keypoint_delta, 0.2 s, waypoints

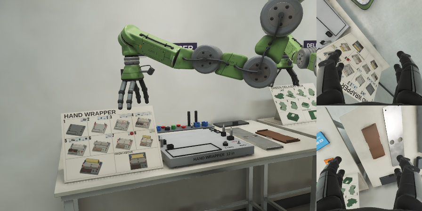R 729 147 1542, 0 100 0, -100 0 3, 126, tips 18 -74 147, 18 74 147, -18 74 147, -18 -74 147. L -100 147 1018, 0 100 0, -40 0 -92, 126, tips 18 74 147, 18 -74 147, -18 -74 147, -18 74 147. Base. Camera 462, -1 15 99, 100 4 0

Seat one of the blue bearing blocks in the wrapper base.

R500501501501499499501499499 L500500500501499501501500501 B542498481
